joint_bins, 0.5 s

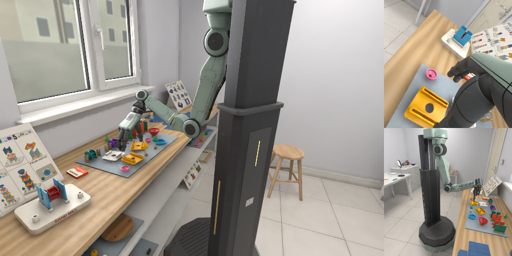R joints -27 9 106 39 -108 -72, 392 301 115, 0 0 -100, -42 91 0, 115, tips 19 -13 147, 30 125 149, 8 124 150, -13 48 80. Torso joints 636. Base. Camera -619 633 595, 76 -55 -35, -57 -82 4

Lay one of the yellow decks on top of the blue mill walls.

128 126 122 126 134 123 223 128 138 129 128 120 129 128 122 128 128 128 128 128 128 128 128
